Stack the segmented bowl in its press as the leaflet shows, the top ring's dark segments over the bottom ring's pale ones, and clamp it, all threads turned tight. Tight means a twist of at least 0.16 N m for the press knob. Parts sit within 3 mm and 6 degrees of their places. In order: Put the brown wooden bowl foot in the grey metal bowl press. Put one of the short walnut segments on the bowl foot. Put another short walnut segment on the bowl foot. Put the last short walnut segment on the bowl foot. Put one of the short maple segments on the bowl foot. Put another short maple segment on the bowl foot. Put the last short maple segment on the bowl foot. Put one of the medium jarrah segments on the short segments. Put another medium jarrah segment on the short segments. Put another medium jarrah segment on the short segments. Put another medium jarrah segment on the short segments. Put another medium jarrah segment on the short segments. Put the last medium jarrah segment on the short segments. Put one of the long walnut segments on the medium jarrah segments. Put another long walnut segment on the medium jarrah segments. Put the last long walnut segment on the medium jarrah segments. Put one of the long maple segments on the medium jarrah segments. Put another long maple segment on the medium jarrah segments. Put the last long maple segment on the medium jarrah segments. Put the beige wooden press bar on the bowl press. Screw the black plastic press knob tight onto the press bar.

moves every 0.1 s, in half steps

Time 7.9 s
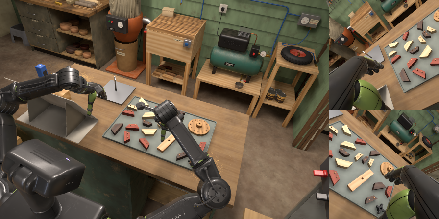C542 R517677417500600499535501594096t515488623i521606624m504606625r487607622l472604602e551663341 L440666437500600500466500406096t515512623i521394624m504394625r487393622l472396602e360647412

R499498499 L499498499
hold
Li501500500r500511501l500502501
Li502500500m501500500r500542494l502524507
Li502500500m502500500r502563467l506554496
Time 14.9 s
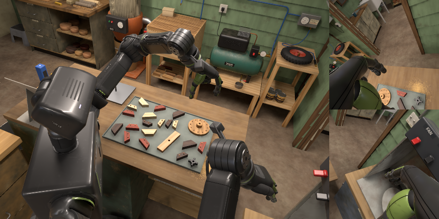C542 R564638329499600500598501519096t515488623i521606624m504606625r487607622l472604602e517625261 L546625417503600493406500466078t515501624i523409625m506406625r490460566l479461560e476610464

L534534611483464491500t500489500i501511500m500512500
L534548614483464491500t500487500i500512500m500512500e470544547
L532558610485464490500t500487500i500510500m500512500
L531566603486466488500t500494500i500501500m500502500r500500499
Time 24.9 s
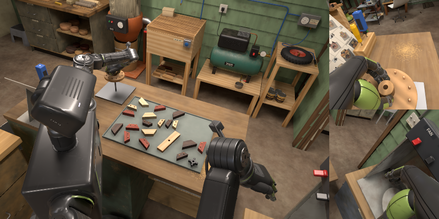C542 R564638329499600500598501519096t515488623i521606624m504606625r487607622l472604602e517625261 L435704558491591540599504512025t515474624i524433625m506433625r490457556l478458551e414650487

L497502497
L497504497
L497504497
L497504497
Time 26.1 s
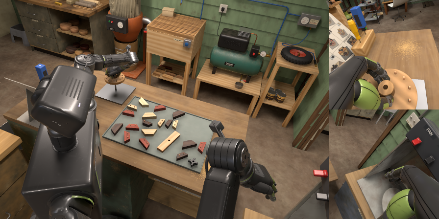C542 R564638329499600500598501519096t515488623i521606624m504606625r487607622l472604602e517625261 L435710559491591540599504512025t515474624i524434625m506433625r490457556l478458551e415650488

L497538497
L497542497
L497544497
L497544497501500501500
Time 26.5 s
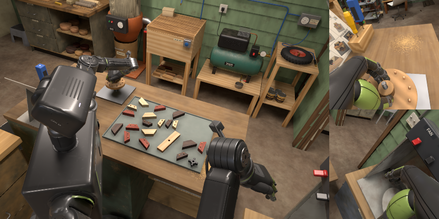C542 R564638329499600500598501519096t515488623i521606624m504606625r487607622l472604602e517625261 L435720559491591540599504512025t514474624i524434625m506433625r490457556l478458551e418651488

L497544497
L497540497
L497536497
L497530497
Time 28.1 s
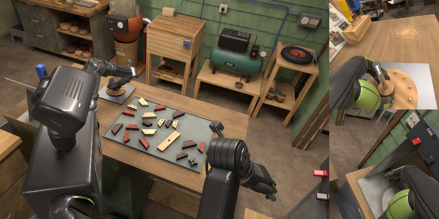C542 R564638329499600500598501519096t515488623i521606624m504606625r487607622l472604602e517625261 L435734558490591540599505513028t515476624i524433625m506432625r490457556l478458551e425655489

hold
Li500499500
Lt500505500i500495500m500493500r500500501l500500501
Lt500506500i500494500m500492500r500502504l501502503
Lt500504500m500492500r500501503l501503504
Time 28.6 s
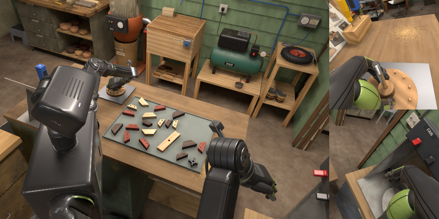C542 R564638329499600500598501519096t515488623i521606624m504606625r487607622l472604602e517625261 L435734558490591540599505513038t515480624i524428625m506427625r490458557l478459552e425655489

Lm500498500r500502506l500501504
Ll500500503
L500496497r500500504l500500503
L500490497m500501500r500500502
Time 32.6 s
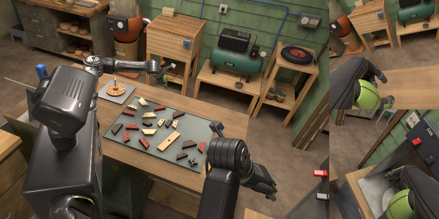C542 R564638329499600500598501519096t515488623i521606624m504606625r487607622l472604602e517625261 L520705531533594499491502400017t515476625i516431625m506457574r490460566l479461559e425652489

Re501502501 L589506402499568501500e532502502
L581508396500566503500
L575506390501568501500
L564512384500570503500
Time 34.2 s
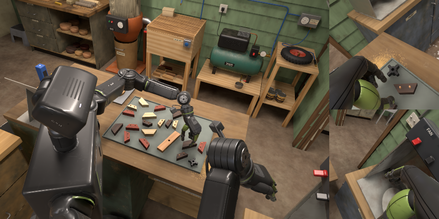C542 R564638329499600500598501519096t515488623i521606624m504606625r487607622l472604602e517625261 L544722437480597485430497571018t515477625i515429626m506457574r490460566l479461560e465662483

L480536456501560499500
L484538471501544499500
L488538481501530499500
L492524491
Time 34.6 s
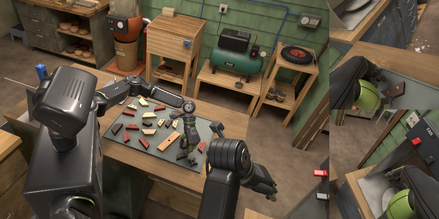C542 R564638329499600500598501519096t515488623i521606624m504606625r487607622l472604602e517625261 L541730432477597492454496589018t515477625i515429626m506457574r490460566l479461560e472667478

L496506498500504500500
hold
L499498499
L499500499
L499516499500502500500
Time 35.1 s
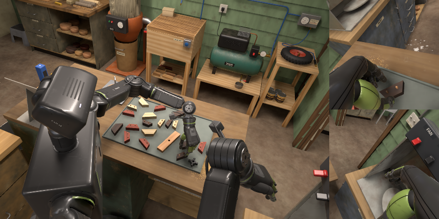C542 R564638329499600500598501519096t515488623i521606624m504606625r487607622l472604602e517625261 L541731432477597492455496589018t515477625i515429626m506457574r490460566l479461560e472668477

L500530497
L500534497500502500500
L500530500t500494500i500506500
L497520500t500494499i500507499
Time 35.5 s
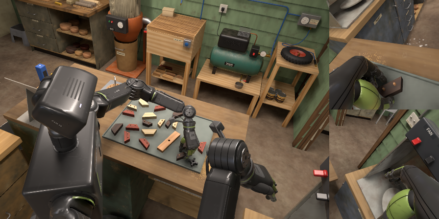C542 R564638329499600500598501519096t515488623i521606624m504606625r487607622l472604602e517625261 L541737431477597493456496590018t515476625i515430626m506457574r490460566l479461560e474671476

Li500505499
Lt500494498i500507498r500500499
Lt500489497i501511497m500500497r500500497l500500497
Lt501484496i502517495l501500497
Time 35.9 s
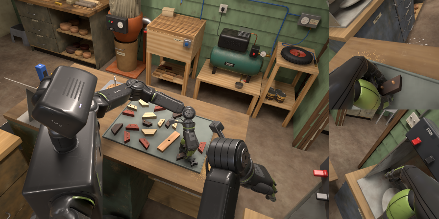C542 R564638329499600500598501519096t515488623i521606624m504606625r487607622l472604602e517625261 L541739431477597493456496590009t515471624i515436625m506457573r490460565l479461559e474672475

Lm500500497r500500497
Lt502484496i503516495m500500497r500500497l501499498
L497494500m500500497l501500498
L497480500m500500497r500500497l500500498
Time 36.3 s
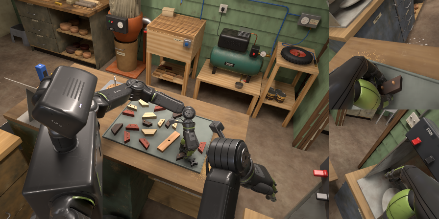C542 R564638329499600500598501519096t515488623i521606624m504606625r487607622l472604602e517625261 L541739432477597493456496590008t515470624i516437625m506456569r490460561l479460555e474672476

L497460500m500500497l500500498e503478506
L491438503m500500497r500499497l500500498
L480424511
L452424531500496500500m500500497r500499498l500499498
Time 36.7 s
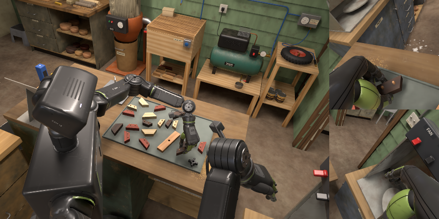C542 R564638329499600500598501519096t515488623i521606624m504606625r487607622l472604602e517625261 L539727433477597493456496590008t515470624i516436625m506456565r490459558l479460553e471666479

L429428553500490500500
L413438571499482501500
L407444582499472501500t502484495m500499499r500499499l500499499
L414452592500456500500
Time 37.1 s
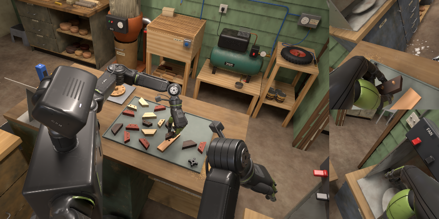C542 R564638329499600500598501519096t515488623i521606624m504606625r487607622l472604602e517625261 L522714447479597490444496583008t515470624i516436625m506456563r490459557l478459551e448658488

L424458600500442500500
L435462609499432501500r499499499
L446468612499424501500
L453474616500422500500
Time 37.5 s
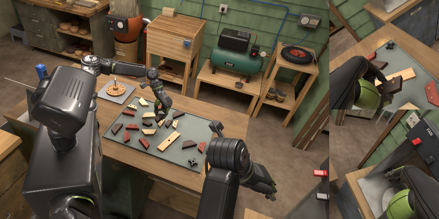C542 R564638329499600500598501519096t515488623i521606624m504606625r487607622l472604602e517625261 L508706470486597480411497546009t516470624i516436625m506455563r490458556l478459551e420650489

L457478618500422500500e416478481
L458482619500422500500e434486480
L454484620500420500500e441486479
L450486619501422501500
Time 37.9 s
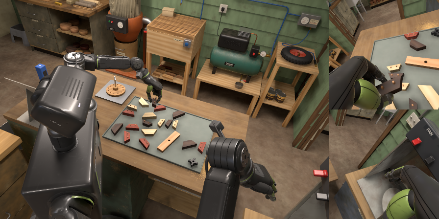C542 R564638329499600500598501519096t515488623i521606624m504606625r487607622l472604602e517625261 L499702496500597475401497488009t516470624i516436625m506455563r490458556l478458551e404646484

L446486620501424501500
L440488614500426500500
L432490611501426499500
L426492605503428500500
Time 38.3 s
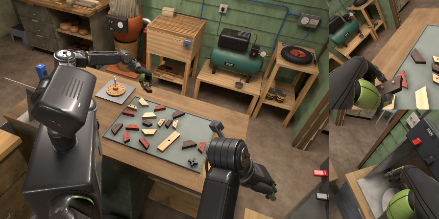C542 R564638329499600500598501519096t515488623i521606624m504606625r487607622l472604602e517625261 L489700519512597478419496442009t516470624i516436625m506455563r490458556l478458551e396641480

L421492602501428501500e482482487
L415492597501428501500
L407496594501428501500
L400496586501428499500
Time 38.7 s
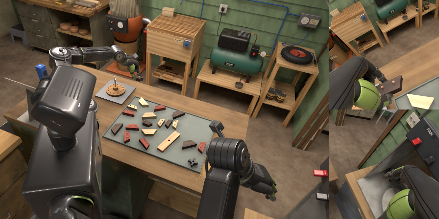C542 R564638329499600500598501519096t515488623i521606624m504606625r487607622l472604602e517625261 L469699545522597489467496406009t516470624i516436625m506455563r490458556l478458551e393636477

L396498576500428500500
L389498569501426501500
L387502560501426501500
L380506550500424500500
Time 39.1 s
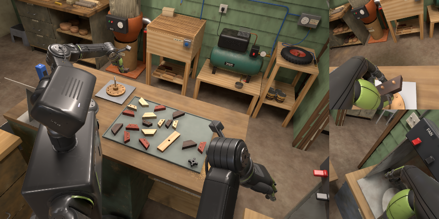C542 R564638329499600500598501519096t515488623i521606624m504606625r487607622l472604602e517625261 L445700561525597502521497402009t516470624i516436625m506455563r490458556l478458551e393633476

L383516539500426500500
L409546526501442501500
L446578513500464503500
L476596504499482501500
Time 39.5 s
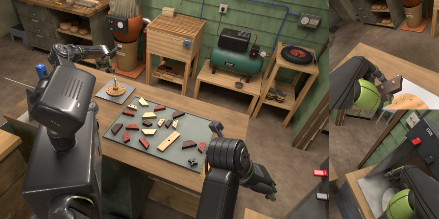C542 R563638329499600500598501519096t515488623i521606624m504606625r487607622l472604602e517625261 L425710568522597512560497420009t516470624i516436625m506455563r490458556l478458551e396634479

L494592500
L500576497
L500554497501500501500
L499528496
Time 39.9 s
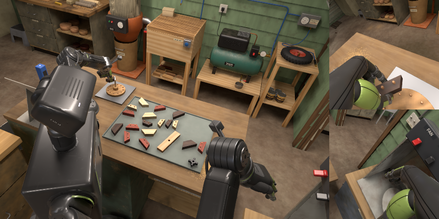C542 R564638330499600500598501519096t515488623i521606624m504606625r487607622l472604602e517625261 L425727569521597512562496421009t516470624i516436625m506455563r490458556l478458551e402640483

L499506496
hold
hold
L500498497
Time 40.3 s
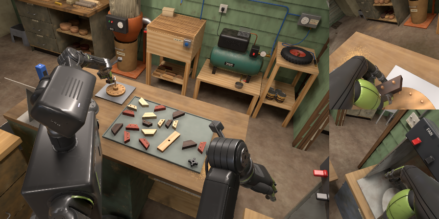C542 R564638329499600500598501519096t515488623i521606624m504606625r487607622l472604602e517625261 L425728569521597512562497421009t516470624i516436625m506455563r490458556l478458551e403640483

L500500494500498500500
L503504492500496500500
L505504490503496500500
L505504490503496500500
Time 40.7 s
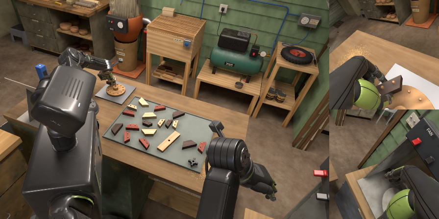C542 R564638329499600500598501519096t515488623i521606624m504606625r487607622l472604602e517625261 L426729568521597513563497423009t516470624i516436625m506455563r490458556l478458551e403640483

L502504490501494499500
L503506489500494500500
L502504490t503484495r500499500
L500502494
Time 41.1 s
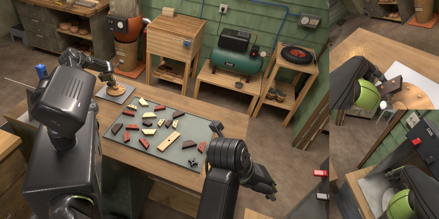C542 R564638329499600500598501519096t515488623i521606624m504606625r487607622l472604602e517625261 L426731566520597515566498425009t516470624i516436625m506455563r490457556l478458551e404640483

L497502497
L499504499
L499504499
L500504497
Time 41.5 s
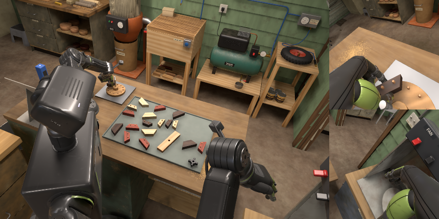C542 R564638329499600500598501519096t515488623i521606624m504606625r487607622l472604602e517625261 L426732566520597515566498425009t517470624i516436625m506455563r490457556l478458551e404641484

L500506497
L500508497
L500506497
hold
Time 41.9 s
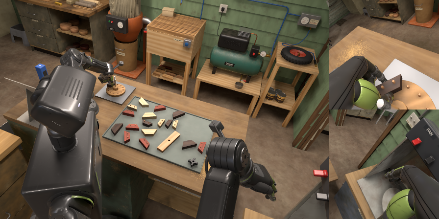C542 R564638329499600500598501519096t515488623i521606624m504606625r487607622l472604602e517625261 L426734566520597515566498425009t517470624i516436625m506455563r490457556l478458551e405641484

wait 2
Lt501487496i501512496
Lt500495499i500505499
L499500499t500501500i500499500
Lt500503500i500497500
Lt500504500i500496500
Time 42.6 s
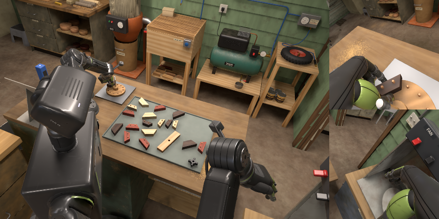C542 R564638329499600500598501519096t515488623i521606624m504606625r487607622l472604602e517625261 L426734566520597514566498425012t517472624i516434625m506455563r490457556l478458551e405642484

hold
Li501498500
Lt501503500
hold
L500494497
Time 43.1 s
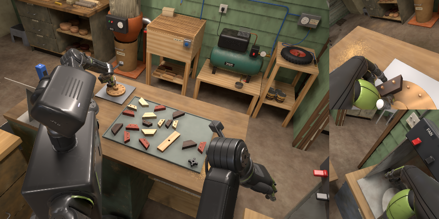C542 R564638329499600500598501519096t515488623i521606624m504606625r487607622l472604602e517625261 L426734566520597514566498425016t517474624i516431625m506455563r490457556l478458551e405642484

L500492497t500503500
L500478497
L499462499
L499440499e472484485
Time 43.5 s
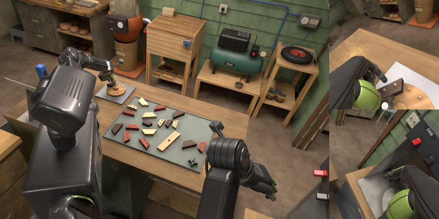C542 R564638329499600500598501519096t515488623i521606624m504606625r487607622l472604602e517625261 L426730566520597515566498425018t517476624i516431625m506455563r490457556l478458551e403640483

L499424496t499500500i499500500m500501504r500501502l500501501
L497406497i499499500m500501506r500500504l501502505
L502392496500502500500t498498500i499501500m500501511r500503510l501502509
L534406481498524504500t499497500i500504499m500500507r500502508l501501507
